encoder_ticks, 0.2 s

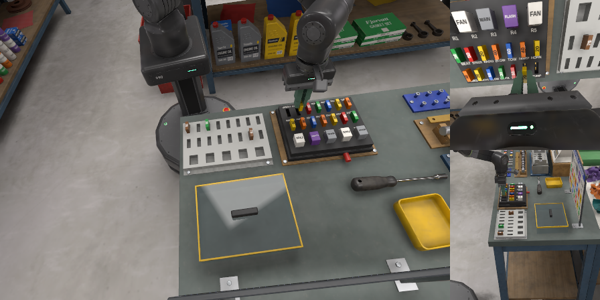R joints -42 47 74 0 59 49, 522 335 76, 0 0 -100, -12 -99 0, 8. Torso joints 471. Base. Camera 926 81 588, -52 3 -86, 21 97 -9
1565,2583,2886,2048,2721,2610,8,471,0,0,2048

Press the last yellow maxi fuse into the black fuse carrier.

1566,2585,2887,2048,2718,2609,0,471,0,0,2048
